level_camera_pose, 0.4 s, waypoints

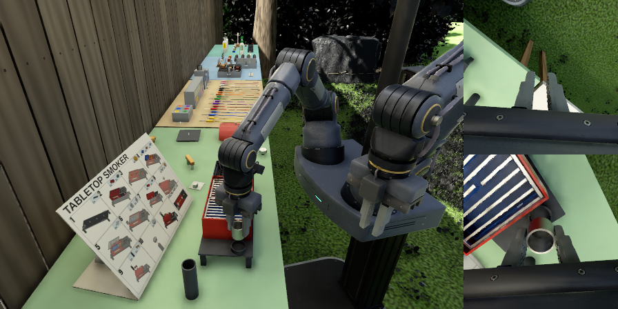R 13 542 581, 1 100 1, 82 0 -57, 35. L 257 377 411, 0 100 0, 55 0 -84, 16. Base. Camera 675, 0 48 88, 100 1 0
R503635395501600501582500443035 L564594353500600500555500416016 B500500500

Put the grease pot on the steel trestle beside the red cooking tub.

R503640395501600500582499443025
